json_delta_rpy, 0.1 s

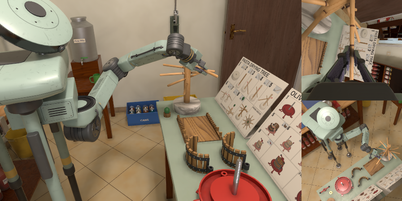R 805 127 289, 71 33 -62, 63 9 77, 11. Base. Camera 302 -783 648, 22 86 -45, 96 -28 -5

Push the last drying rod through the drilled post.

{"arm": {"position": {"x": -2.5, "y": 12.5, "z": -0.5}, "grip": 0.00}}
